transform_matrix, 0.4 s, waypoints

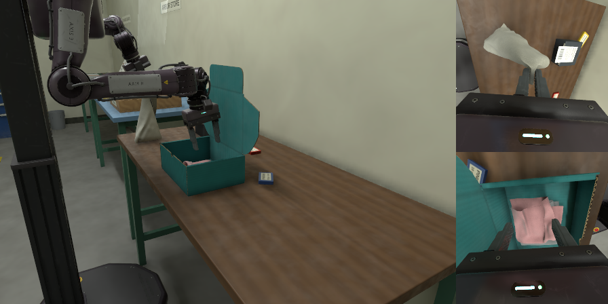R 388 -214 142, 17 0 -99, -99 -1 -17, 70. L 348 349 270, 40 0 -92, 92 1 40, 10. Base. Camera -15 -1102 446, 45 83 -33, 88 -48 0
right matrix: 0.006 -0.985 0.171 0.388 -1.000 -0.007 -0.002 -0.214 0.004 -0.171 -0.985 0.142; gripper: 0.070
left matrix: -0.007 0.918 0.396 0.348 1.000 0.006 0.004 0.349 0.001 0.396 -0.918 0.270; gripper: 0.010
base: 0.000 0.000 0.000

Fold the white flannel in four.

right matrix: 0.006 -0.985 0.171 0.387 -1.000 -0.007 -0.002 -0.214 0.003 -0.171 -0.985 0.142
left matrix: -0.008 0.940 0.342 0.349 1.000 0.009 -0.002 0.321 -0.005 0.342 -0.940 0.239; gripper: 0.005
